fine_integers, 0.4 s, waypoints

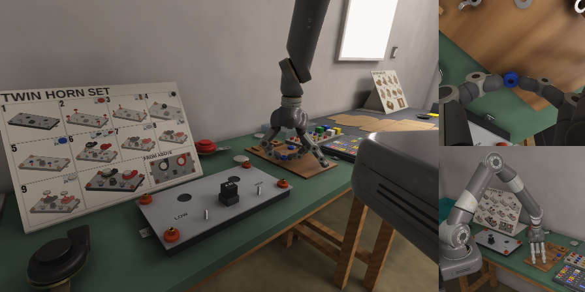R 543 92 24, 0 0 -100, -32 -95 0, 20, tips 0 -25 158, 30 119 162, 0 19 159, -30 119 162. Camera -110 383 327, 93 -10 -36, -11 -99 0
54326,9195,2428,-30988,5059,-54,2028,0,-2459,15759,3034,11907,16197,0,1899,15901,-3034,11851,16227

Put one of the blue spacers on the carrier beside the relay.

49680,13701,8401,-30992,5072,-41,467,0,-2249,15662,3034,11408,16597,0,1576,15851,-3034,11151,16727
